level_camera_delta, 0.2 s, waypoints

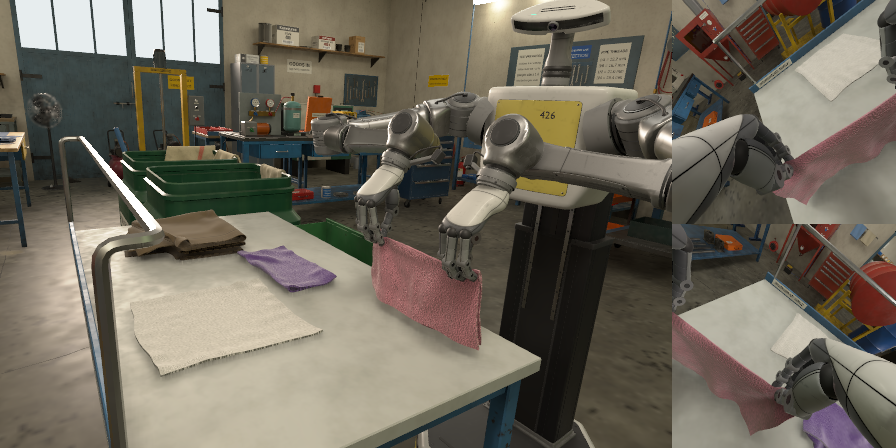R 110 270 906, 14 99 9, -82 17 -55, 0, tips 19 49 132, 28 62 136, 7 62 136, -11 53 132. L 232 270 723, 14 99 9, 81 -17 55, 0, tips 19 -50 131, 26 -65 136, 7 -62 135, -12 -56 131. Base. Camera 1236, 1 26 96, 100 -4 0

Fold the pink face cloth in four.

R500500500t503529484i493476489m499487493r500500500 L500500500t503474486i495525489m499511495r500499500 B500500500
